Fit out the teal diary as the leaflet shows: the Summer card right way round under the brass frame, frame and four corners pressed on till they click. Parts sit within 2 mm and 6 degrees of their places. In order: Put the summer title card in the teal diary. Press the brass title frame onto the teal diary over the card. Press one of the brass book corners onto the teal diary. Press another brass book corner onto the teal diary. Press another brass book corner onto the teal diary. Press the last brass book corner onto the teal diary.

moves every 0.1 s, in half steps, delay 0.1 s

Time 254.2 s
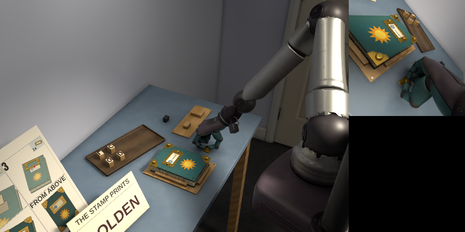C536 R529721505500600500401500515002t518534605i518558607m507544572r490540564l479539557e607597500

R499478498m500500497r500500497
R499454498t500505498m500500497l500500498
R499422491500492500500t500506498i501493497m500500497r500500497l500500498
R496402481500482500500
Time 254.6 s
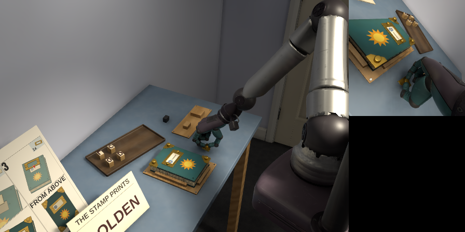C536 R529717505500600500401500514002t518534606i518558608m507544568r490540561l479540555e608595498

R490408460501458497500m500500497r500501497l500501498e570490472
R483430440502436496500e561522496
R478458425503420493500e540550520
R475478419503412493500t500507497m500501498r499501498l500501498e517564536
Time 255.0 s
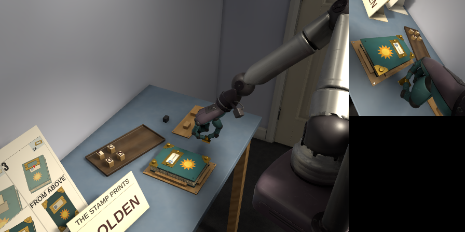C536 R527704499502600501400502491002t518534606i518558608m507544565r490541558l479541552e618592494

R475490415503408493500
R475496415504408495500
R475498412504408495500m500501499r500502499
R475500412505408497500
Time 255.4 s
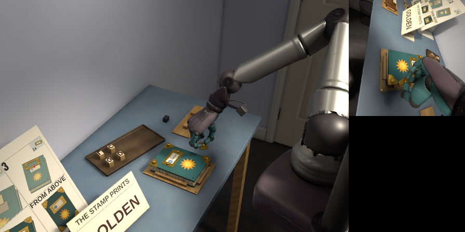C536 R523702486504600505417506445002t517534606i518558608m507545563r490541556l478542551e618602500

R475500412507408496500
R475498412508408498500
R477498416506412499500
R480500421506416499500
